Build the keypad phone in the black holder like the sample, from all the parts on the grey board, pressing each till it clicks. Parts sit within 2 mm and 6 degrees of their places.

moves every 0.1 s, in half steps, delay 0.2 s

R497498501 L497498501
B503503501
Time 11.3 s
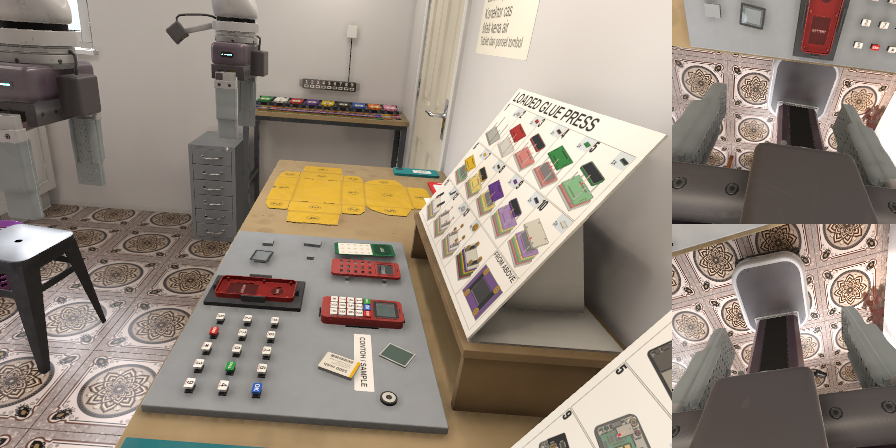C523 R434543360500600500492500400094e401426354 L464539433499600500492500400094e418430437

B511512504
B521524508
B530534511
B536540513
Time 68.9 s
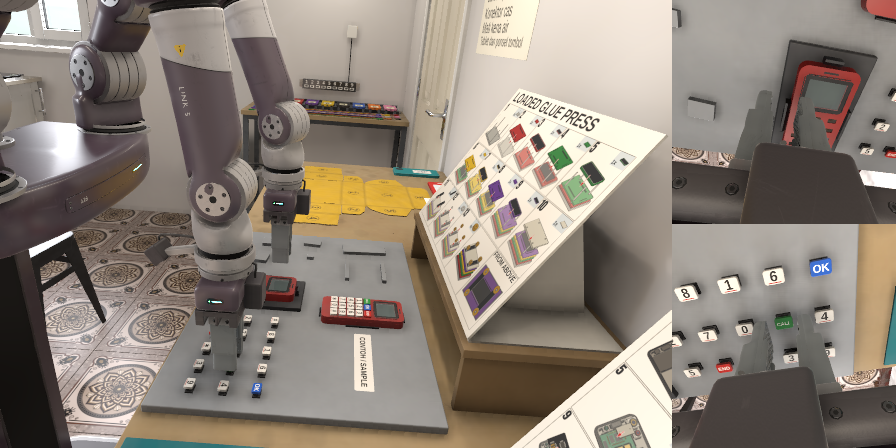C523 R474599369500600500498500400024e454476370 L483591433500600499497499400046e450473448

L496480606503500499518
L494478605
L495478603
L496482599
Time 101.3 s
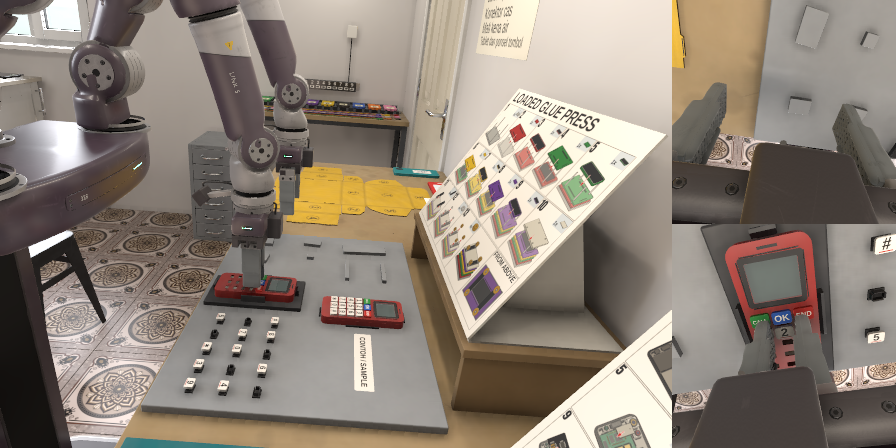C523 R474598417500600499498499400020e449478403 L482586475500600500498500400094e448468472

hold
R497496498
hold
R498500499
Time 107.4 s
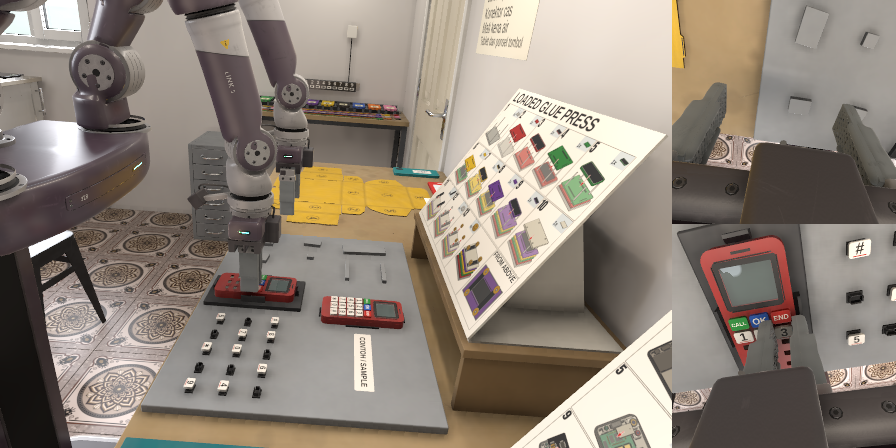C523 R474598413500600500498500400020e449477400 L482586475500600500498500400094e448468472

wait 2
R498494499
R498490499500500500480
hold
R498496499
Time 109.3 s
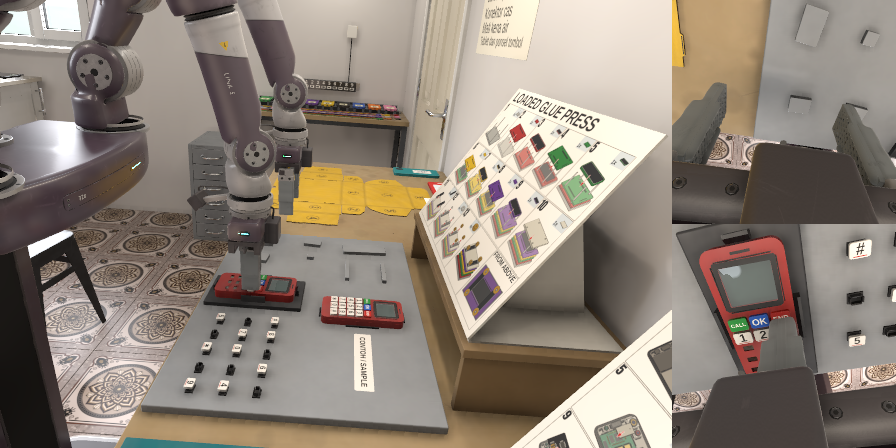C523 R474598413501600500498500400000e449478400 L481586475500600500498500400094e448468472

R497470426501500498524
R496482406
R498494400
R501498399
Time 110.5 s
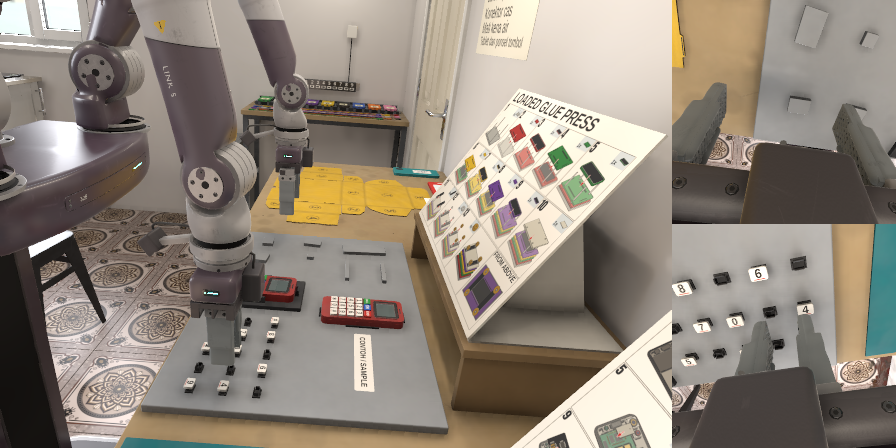C523 R475596361500600501498501400024e451474364 L482586475500600500498500400094e448468472

R498506499
hold
hold
R500508500
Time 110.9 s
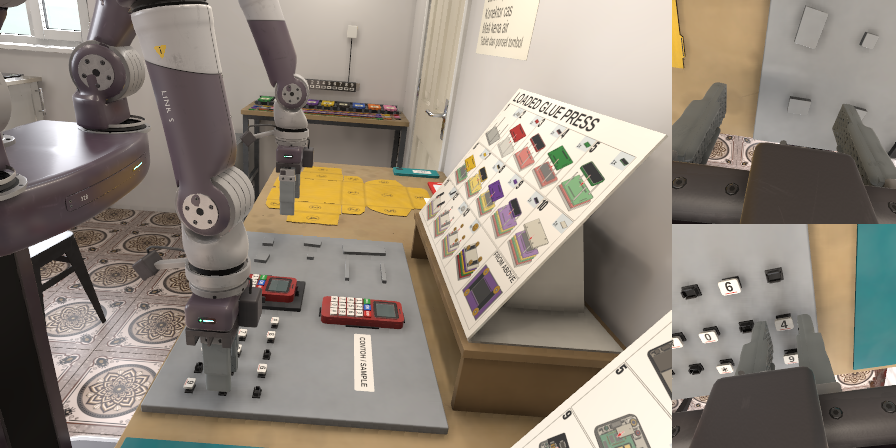C523 R475599360500600500498500400024e452477363 L482586475500600500498500400094e448468472

R500518500
R499516502
R497510501
hold
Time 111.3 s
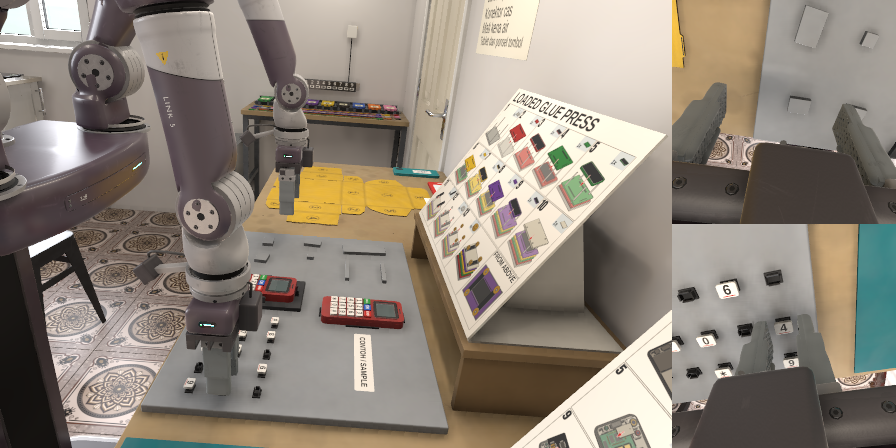C523 R475602360500600500498500400024e454479363 L482586475500600500498500400094e448468472

hold
hold
R499498502500498500489
hold
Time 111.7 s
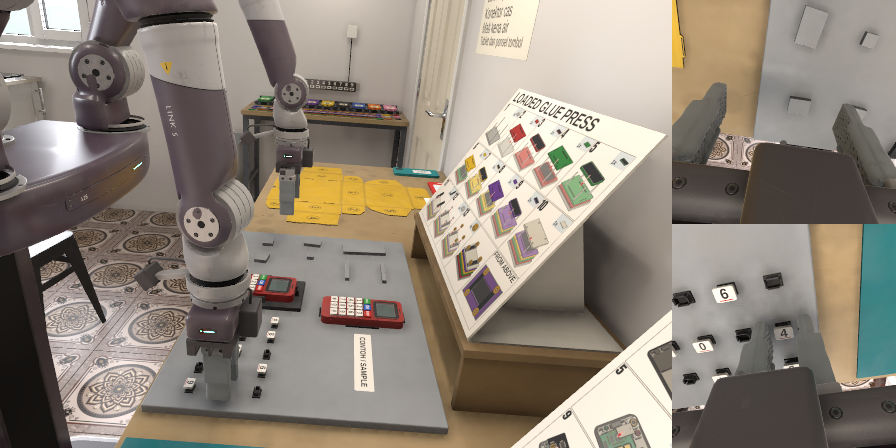C523 R475603360500600500498500400024e454480363 L482586475500600500498500400094e448468472

hold
R498498499
R497486501500500500497
R498462503
R496450527
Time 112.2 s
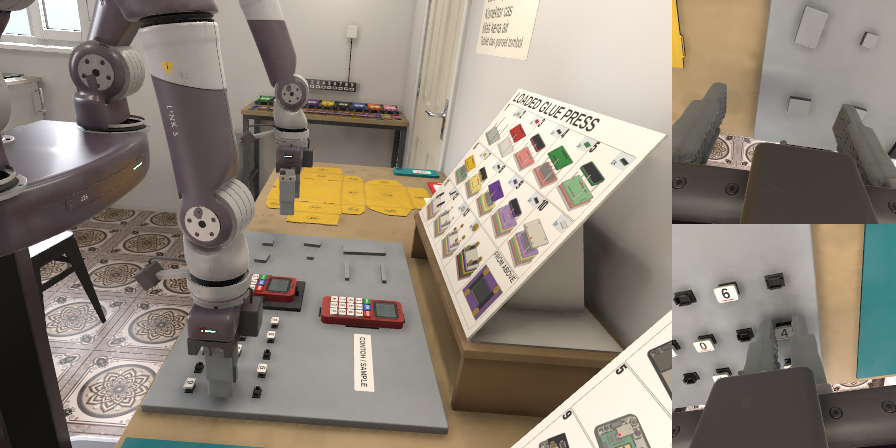C523 R475602360500600500499500400015e454479363 L482586475500600500498500400094e448468472

R496458563
R493474592500502500500
R492488608
R492496611
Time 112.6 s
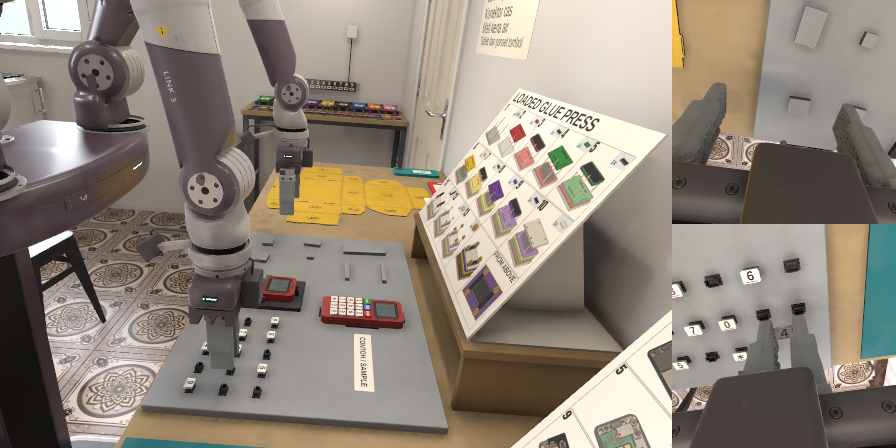C523 R474593371500600499498499400015e449472372 L482586475500600500498500400094e448468472

R491500613
R490500614
R490500614
R491500613
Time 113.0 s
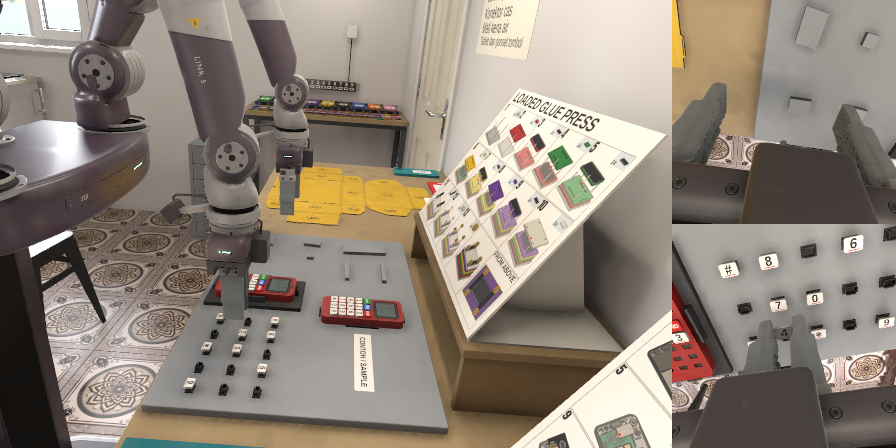C523 R473593392500600499498499400015e448472388 L482586475500600500498500400094e448468472

R492500608
R491506591
R493518563
R496520534
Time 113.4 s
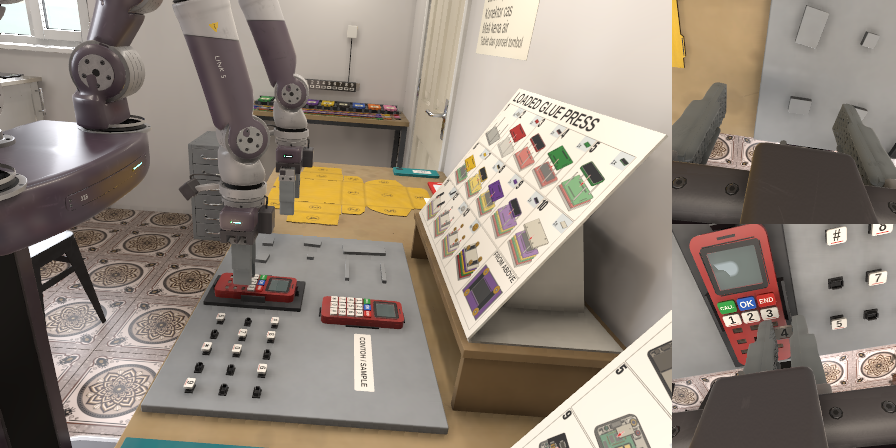C523 R471594417500600499498499400015e445474402 L482586475500600500498500400094e448468472

R497510512
hold
hold
R498504499
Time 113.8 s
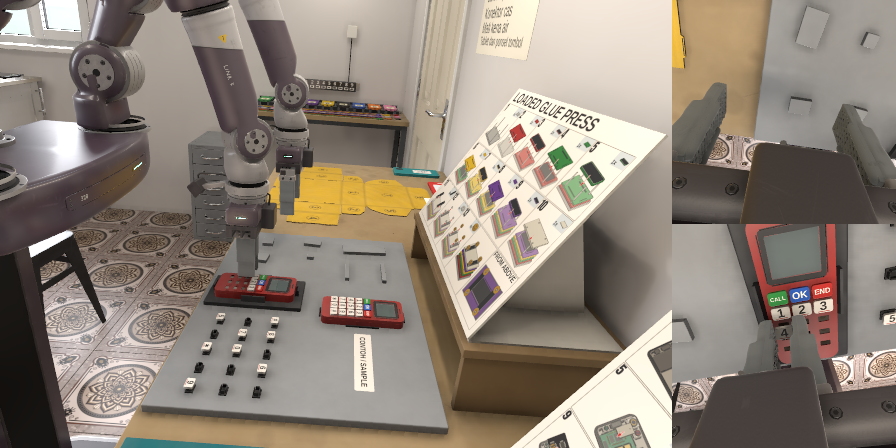C523 R470596422500600499498499400015e445477406 L482586475500600500498500400094e448468472

R497510501
R497510501500502500500
R498506499500502500505
hold
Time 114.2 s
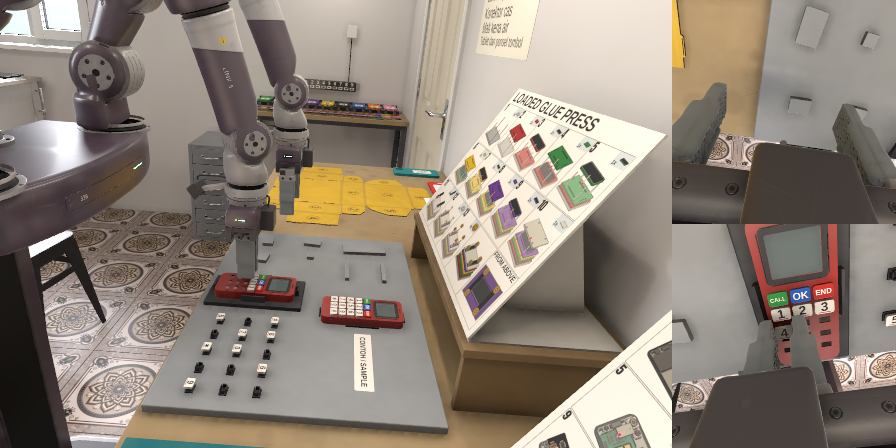C523 R470598422500600500498500400015e446478406 L482586475500600500498500400094e448468472

hold
R498494499
R499490497500500500480
hold
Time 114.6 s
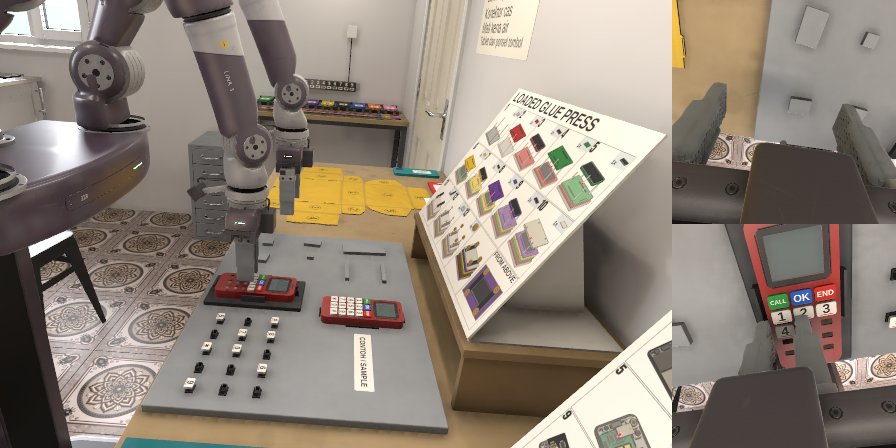C523 R470598422500600500497500400020e446478406 L482586475500600500498500400094e448468472

R498496499
hold
hold
R498506499
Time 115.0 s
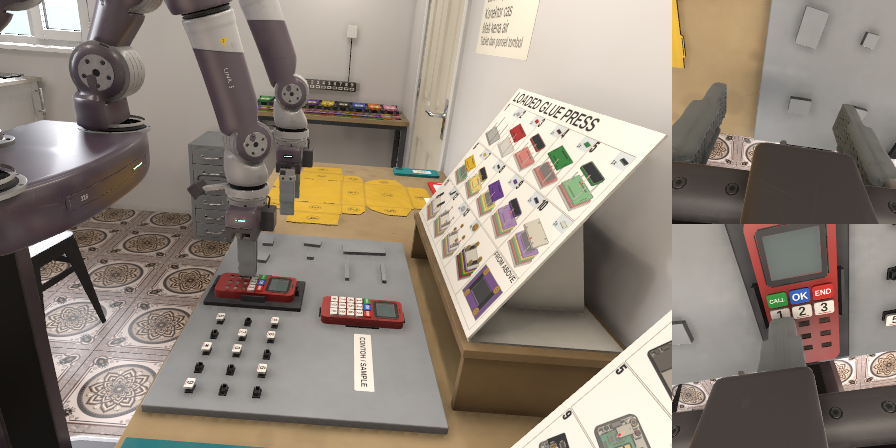C523 R470597422500600499497499400000e446477406 L482586475500600500498500400094e448468472

R498514499
R498518499
R497522498
hold
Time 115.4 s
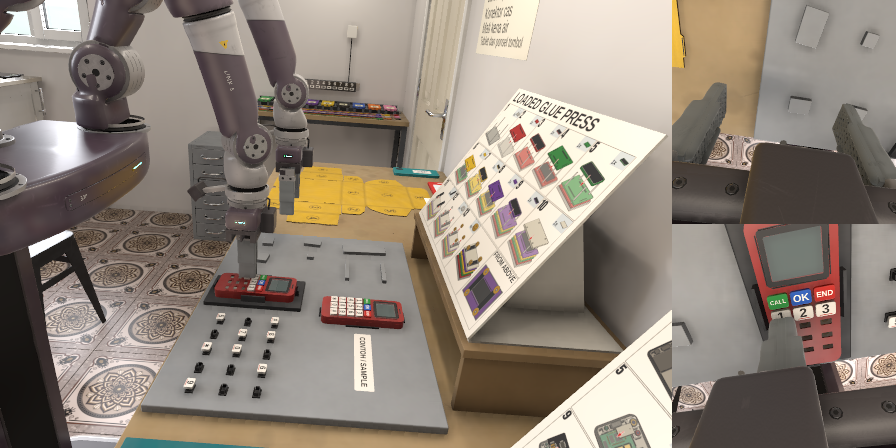C523 R470598422500600500497500400000e446478406 L482586475500600500498500400094e448468472

hold
hold
R498502496
R497486491
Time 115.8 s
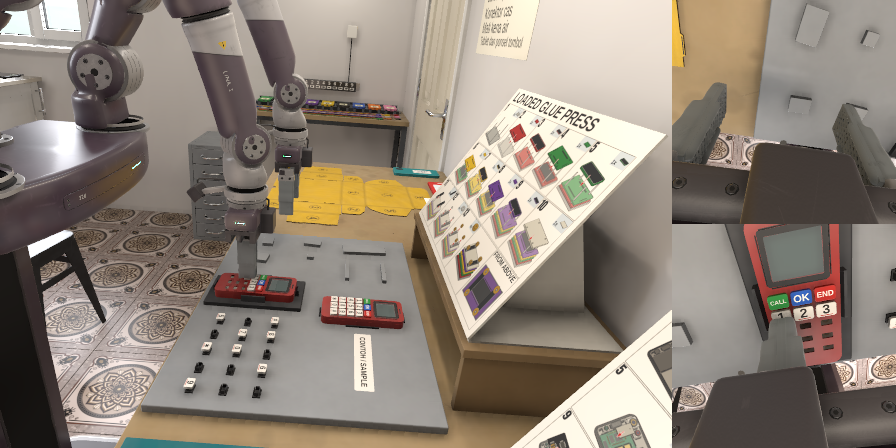C523 R470598422501600500497500400000e446478406 L482586475500600500498500400094e448468472

R492472466
R484466441501498498524
R478478422
R479494413
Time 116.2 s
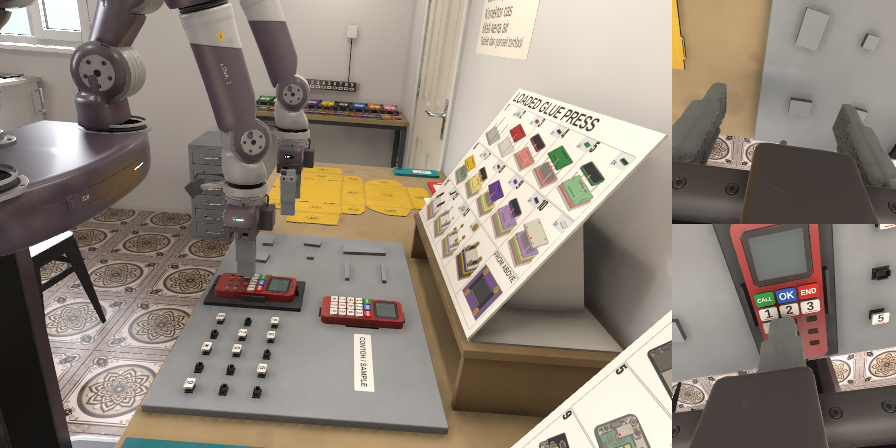C523 R469593413501600500498500400021e444474401 L482586475500600500498500400094e448468472

R481508417
R483518428e522504464 Le498500499
R489526456
R494528481
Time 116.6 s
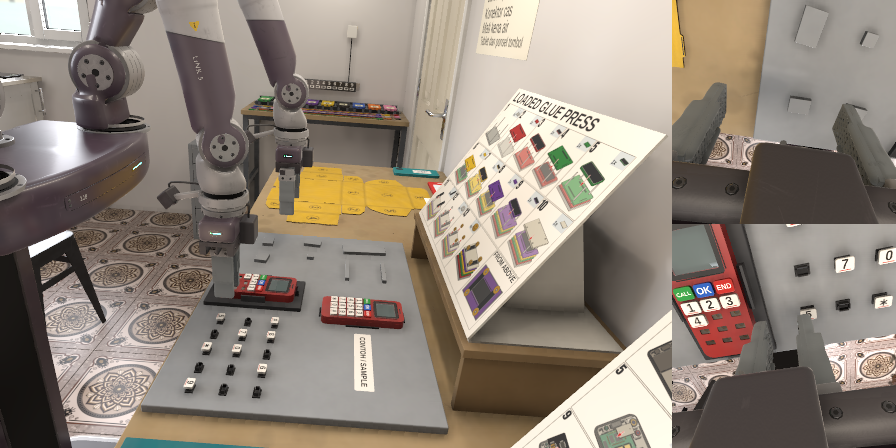C523 R466595398501600501498501400024e446472391 L482586475500600500498500400094e448468472

R496520495
hold
hold
hold
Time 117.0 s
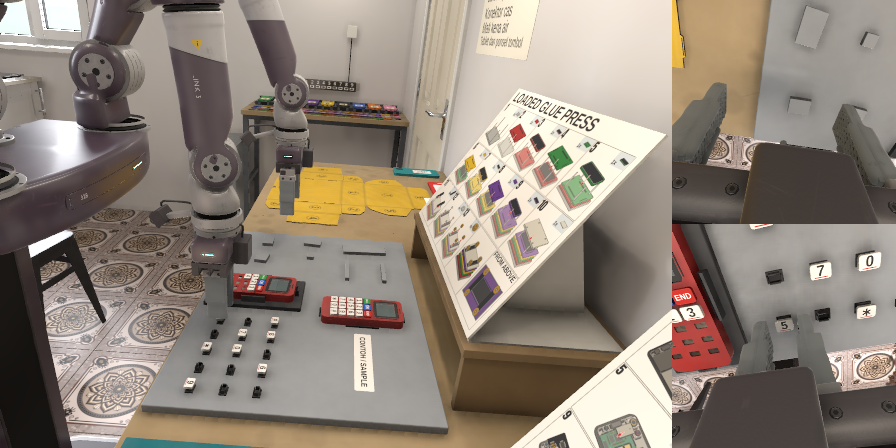C523 R465599396500600500498500400024e449475391 L482586475500600500498500400094e448468472

R498508499e498512499 Le493506500
R498516499499498502500
R496514499
R497508501
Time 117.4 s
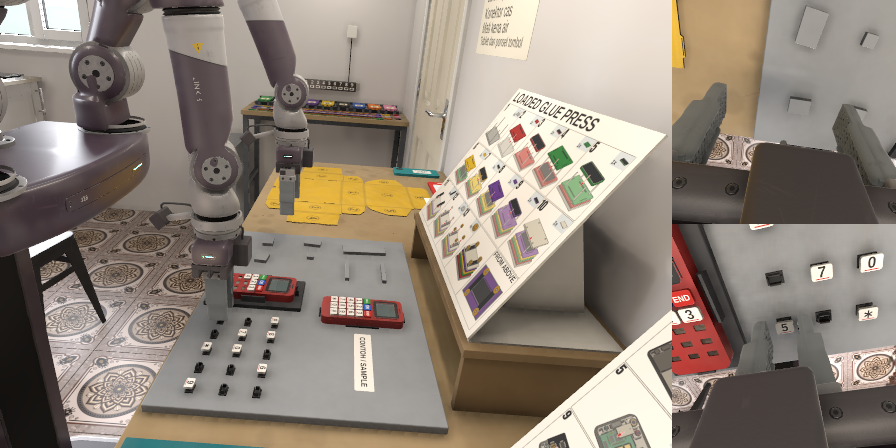C523 R465601396500600500498500400024e449477391 L482586475500600500498500400094e446469472

hold
hold
R498498499501500498489
hold
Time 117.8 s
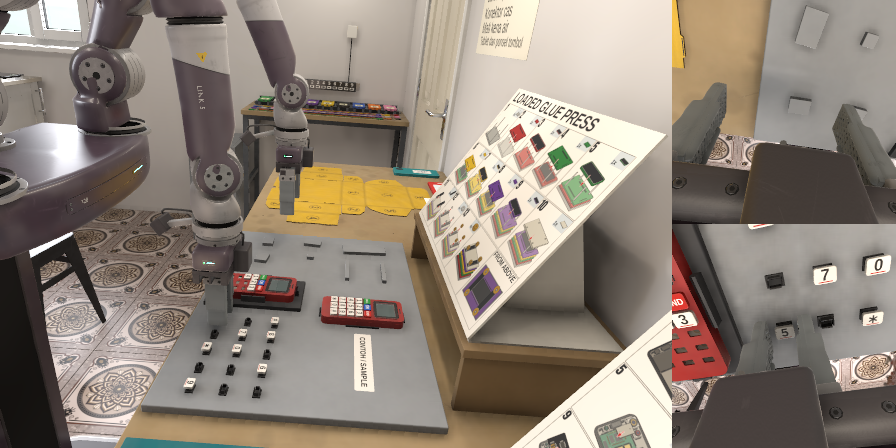C523 R465603396500600499499499400024e450478391 L482586475500600500498500400094e446468472

R498500499
hold
R498496499500500500497
R499478502
R500458507
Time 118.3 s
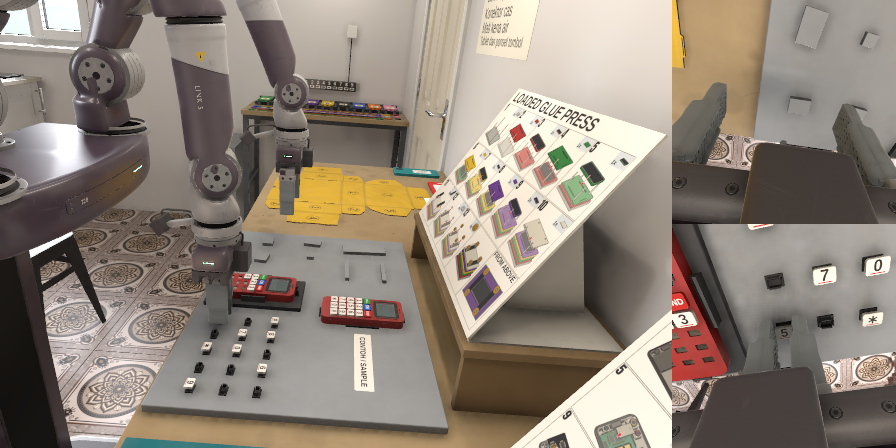C523 R465602396500600500499500400015e450478391 L482586475500600500498500400094e447468472

R506454533500502500500
R514462561
R520480581
R520498584
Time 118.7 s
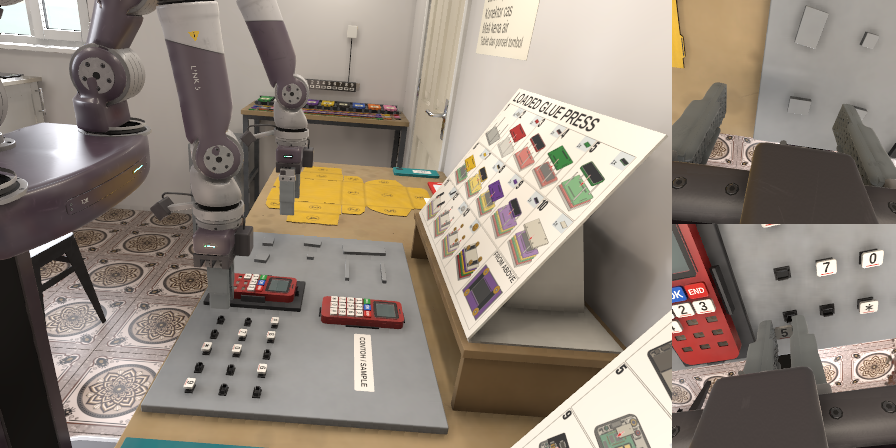C523 R466595401500600500498500400015e445472394 L482586475500600500498500400094e446468472

R515512563
R507518536
R502514516503502499500
hold
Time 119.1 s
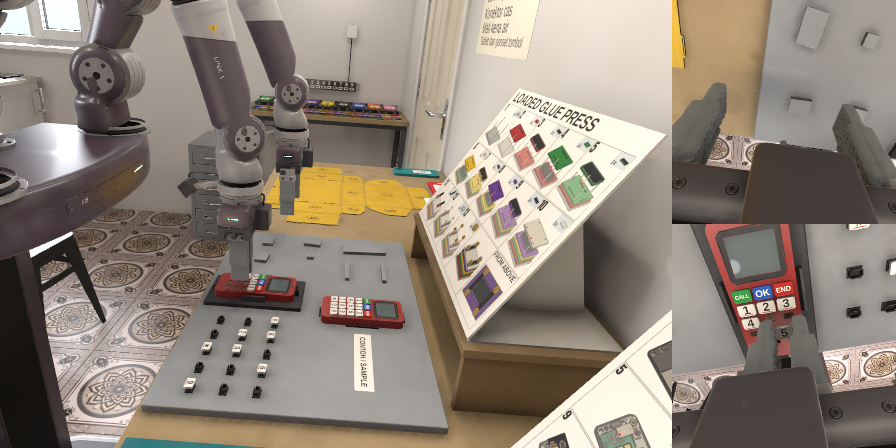C523 R470595416500600499498499400015e445475402 L482586475500600500498500400094e447468472

hold
hold
R501504498500498500500
R501508498
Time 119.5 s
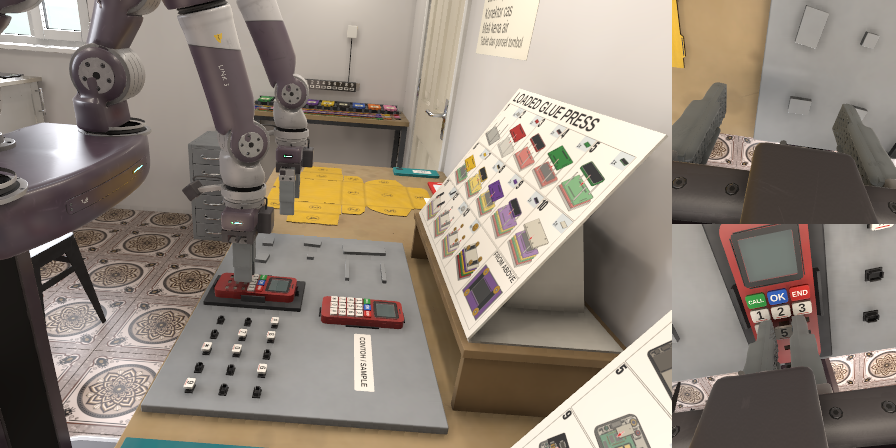C523 R470596417500600500497500400015e446476403 L482586475500600500498500400094e446468472

R501508498
R498506499500500500505
hold
hold
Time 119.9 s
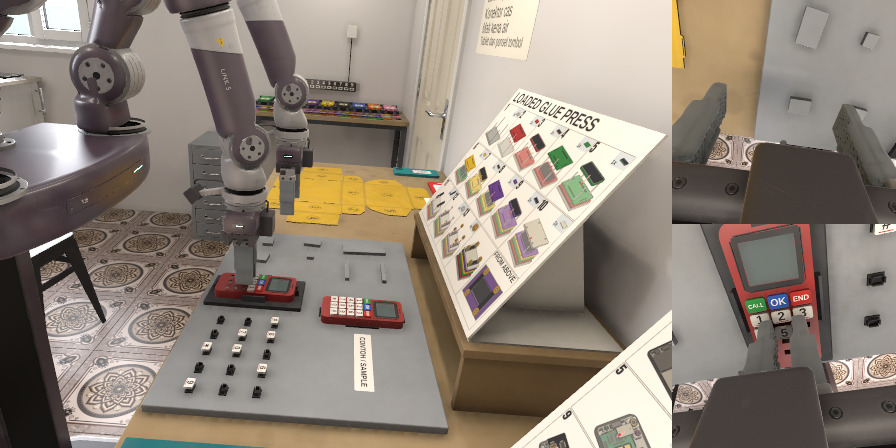C523 R471598417500600500498500400020e447477403 L482586475500600500498500400094e446468472

R498500499
R498498499
R498494499
R498490499500500500480
hold
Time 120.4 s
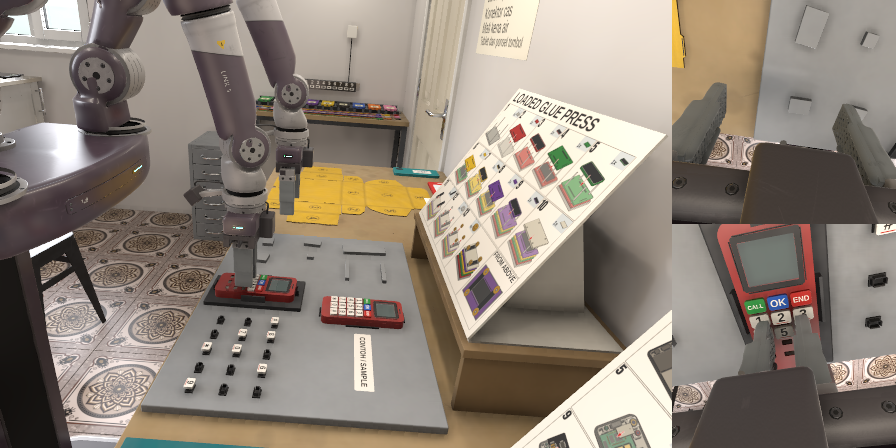C523 R470598417500600500498500400019e447477403 L482586475500600500498500400094e446468472

hold
hold
R498500499
R498506499
R498514499
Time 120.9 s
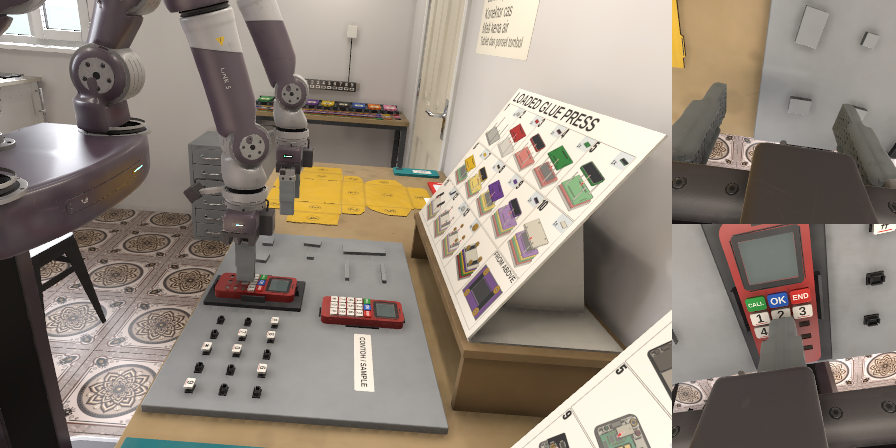C523 R470597417500600500498500400000e446477403 L482586475500600500498500400094e446468472

R498516499
R497520498
R497522498
R497520498500500500500
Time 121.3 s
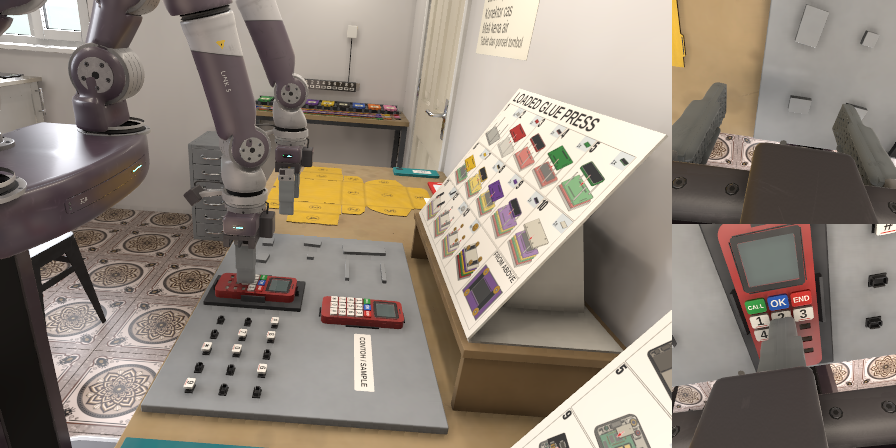C523 R471598417501600500498500400000e447478403 L481586475500600500498500400094e447469472

hold
hold
R498500496
R500482490
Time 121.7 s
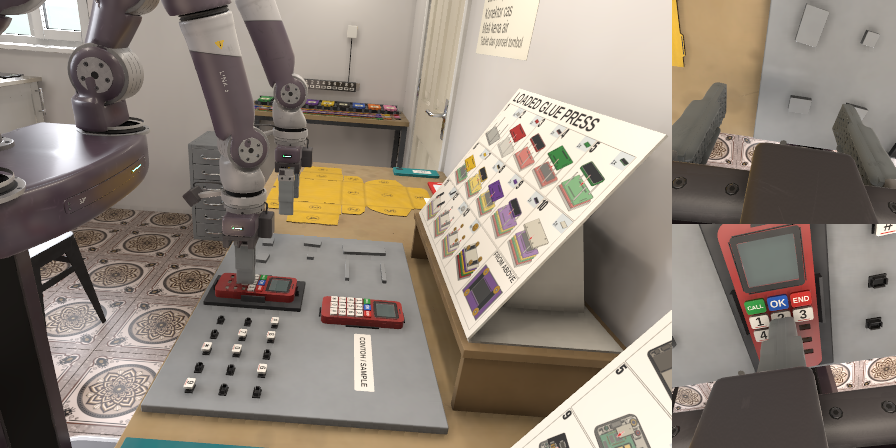C523 R471598417501600500498500400000e447478403 L481586475500600500498500400094e447469472

R509470462
R517470432500500500524
R522482414
R525492406
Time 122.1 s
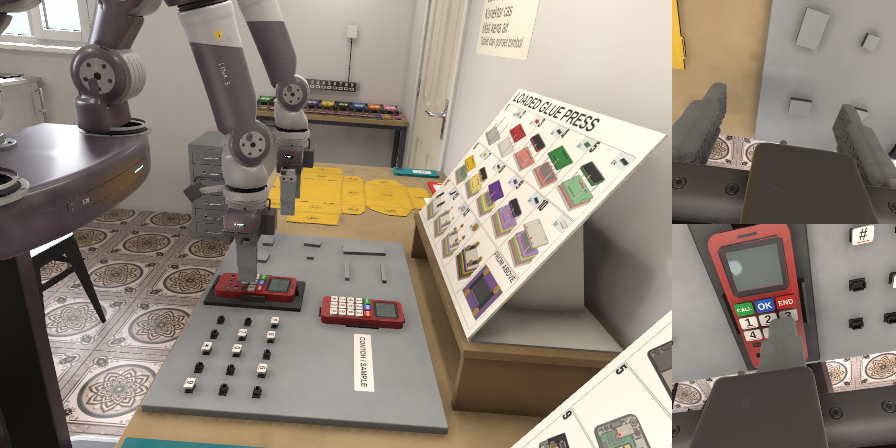C523 R473593407500600500498500400024e447474397 L482586475500600500498500400094e446468472

R526498404
R526498404
R526498404
R525500406
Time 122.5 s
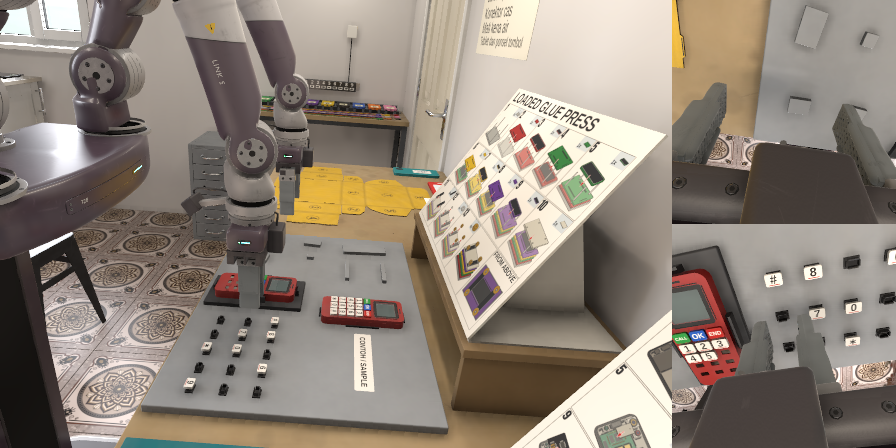C523 R479593390500600501498501400024e450473384 L482586475500600500498500400094e446468472

R525506410
R522514421
R513526449
R504530476
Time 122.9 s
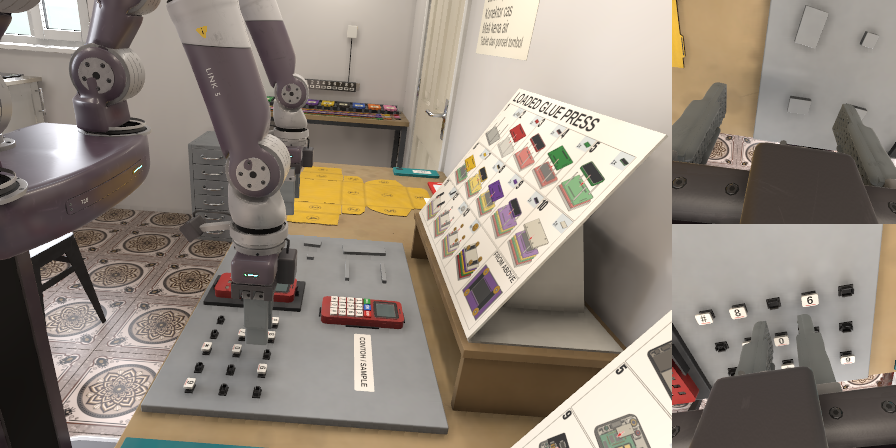C523 R485595371500600501498501400024e453476372 L482586475500600500498500400094e446468472

R499520494
hold
R497500501
hold
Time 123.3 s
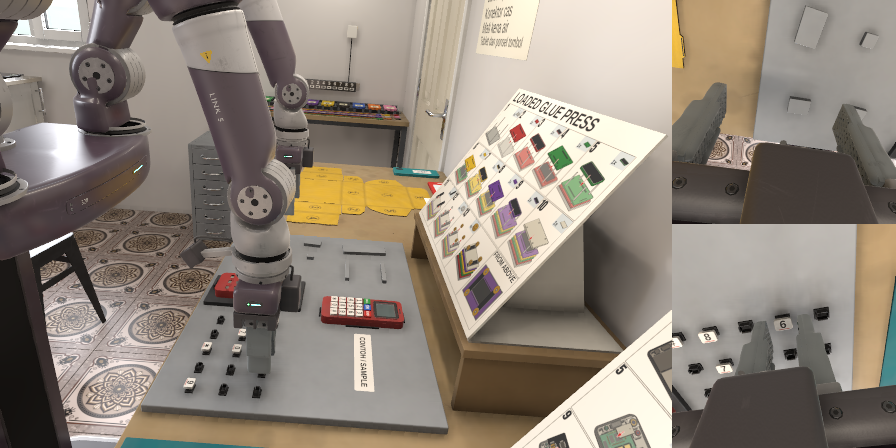C523 R486599369500600500498500400024e456479370 L482586475500600500498500400094e446468472

R498500499
R500508500
R499516502
R499516502
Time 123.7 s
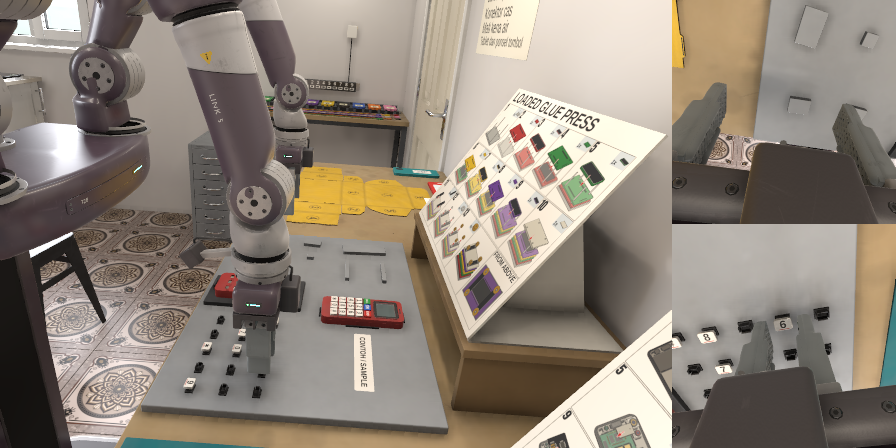C523 R486601369500600500498500400024e456480370 L482586475500600500498500400094e446468472

R500510500
hold
hold
R497498501500500500489
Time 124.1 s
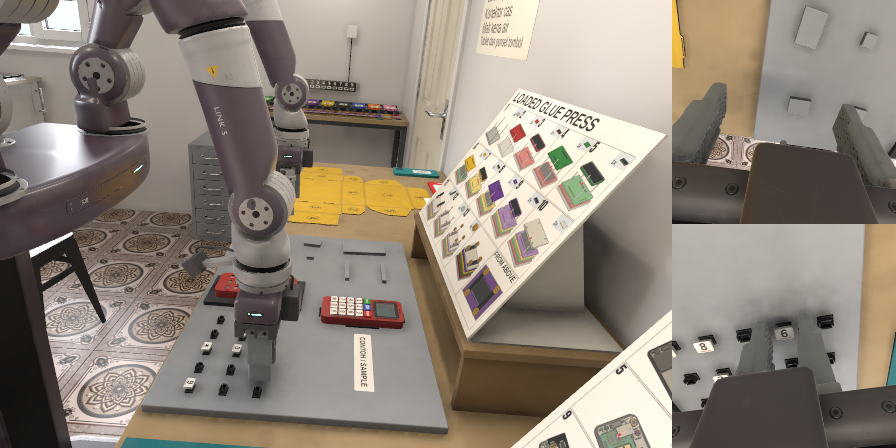C523 R486603369500600500498500400024e458482370 L482586475500600500498500400094e446468472

hold
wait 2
R498496499500500500497
R497476501
R494456508
